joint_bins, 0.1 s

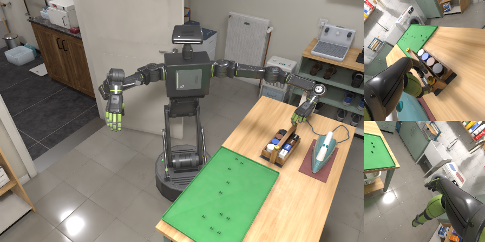R joints 87 57 -42 89 64 -104 27, 521 -396 350, 0 0 -100, 99 -16 0, 96, tips 15 -12 123, 21 106 124, 4 106 125, -13 107 122, -28 104 102. L joints 87 75 -83 36 124 -98 -98, 402 618 145, 3 -1 -100, -46 89 -2, 34, tips 15 -22 124, 24 -71 125, 6 -71 125, -10 -40 66, -21 -39 59. Torso joints 435. Base. Camera 1633 -233 1256, -76 10 -64, 12 99 0

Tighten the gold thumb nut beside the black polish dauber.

128 128 128 128 128 128 128 255 128 128 128 128 128 128 128 128 128 128 128 128 128 128 128 132 136 131 143 126 135 149 89 128 128 128 128 128 128 128 128 128 128 128 128 128 128 128 128 128 128 128
